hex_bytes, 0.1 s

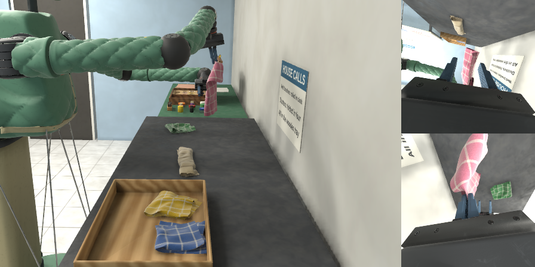R 70 168 1729, 20 97 14, -97 21 -9, 3. L 30 361 1909, 0 36 -93, 100 0 0, 50. Base. Camera 1431, 1 29 96, 100 -2 0

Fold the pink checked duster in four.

7FE7F27F7818806804F6E7F67FA8078008008008C9800800800
